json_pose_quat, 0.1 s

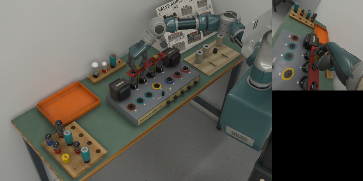R 615 -66 169, 0 -1 -100, 49 87 -1, 14, tips 14 33 123, 26 62 124, 4 62 123, -10 40 63, -21 39 57. Base. Camera -107 866 1175, 44 -56 -70, -79 -62 0
{"arm": {"position": [0.615, -0.066, 0.169], "rotation": [0.002, 0.251, 0.968, -0.004], "gripper": 0.014, "thumb": [0.014, 0.033, 0.123], "index": [0.026, 0.062, 0.124], "middle": [0.004, 0.062, 0.123], "ring": [-0.010, 0.040, 0.063], "little": [-0.021, 0.039, 0.057]}, "base": [0.000, 0.000, 0.000]}

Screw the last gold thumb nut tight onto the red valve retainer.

{"arm": {"position": [0.616, -0.065, 0.170], "rotation": [0.003, 0.252, 0.968, -0.003], "gripper": 0.000, "thumb": [0.023, 0.079, 0.094], "index": [0.020, 0.039, 0.114], "middle": [0.005, 0.040, 0.112], "ring": [-0.010, 0.040, 0.061], "little": [-0.021, 0.039, 0.055]}}
